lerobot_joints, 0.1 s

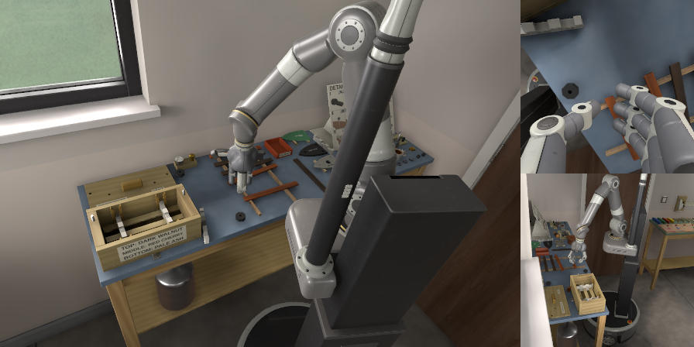R joints -45 16 4 130 -20 36 51, 351 290 105, 9 -2 -100, 99 -6 9, 19, tips 0 -22 176, 30 20 178, 0 20 178, -30 20 179. Torso joints 820. Base. Camera -500 416 866, 75 -17 -63, -13 -99 11
{"j1.pos": -44.6, "j2.pos": 16.3, "j3.pos": 3.6, "j4.pos": 130.1, "j5.pos": -19.9, "j6.pos": 36.2, "j7.pos": 51.4, "grip.pos": 12, "thumb_x.pos": 0.0, "thumb_y.pos": -22.4, "thumb_z.pos": 176.1, "index_x.pos": 30.3, "index_y.pos": 20.0, "index_z.pos": 178.4, "middle_x.pos": 0.0, "middle_y.pos": 19.8, "middle_z.pos": 178.0, "ring_x.pos": -30.3, "ring_y.pos": 20.1, "ring_z.pos": 178.6, "t1.pos": 819.7, "forward.pos": 0.0, "left.pos": 0.0, "turn_left.pos": 0.0}

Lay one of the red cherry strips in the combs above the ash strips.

{"j1.pos": -37.5, "j2.pos": 15.8, "j3.pos": 4.8, "j4.pos": 133.8, "j5.pos": -18.6, "j6.pos": 30.6, "j7.pos": 38.5, "grip.pos": 13, "thumb_x.pos": 0.0, "thumb_y.pos": -22.2, "thumb_z.pos": 176.4, "index_x.pos": 30.3, "index_y.pos": 20.2, "index_z.pos": 178.4, "middle_x.pos": 0.0, "middle_y.pos": 19.3, "middle_z.pos": 178.0, "ring_x.pos": -30.3, "ring_y.pos": 20.2, "ring_z.pos": 178.6, "t1.pos": 819.6, "forward.pos": 0.0, "left.pos": 0.0, "turn_left.pos": 0.0}
